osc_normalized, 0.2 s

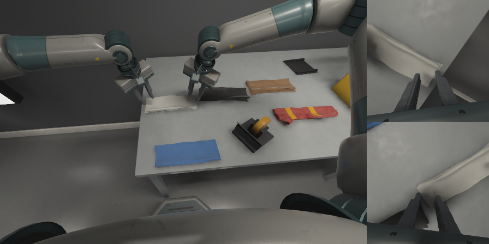R 595 -104 925, 19 9 -98, 60 78 18, 34. L 597 110 925, 19 -9 -98, -58 79 -19, 37. Base. Head -6 54. Camera 128 -7 1385, 58 -6 -82, -10 -100 0

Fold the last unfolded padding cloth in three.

[0.027, 0.001, -0.008, -0.049, 0.050, 0.221, 0.42, 0.022, 0.004, -0.005, 0.047, 0.039, -0.194, 0.41, 0.000, 0.000, 0.000, 0.000, 0.000]
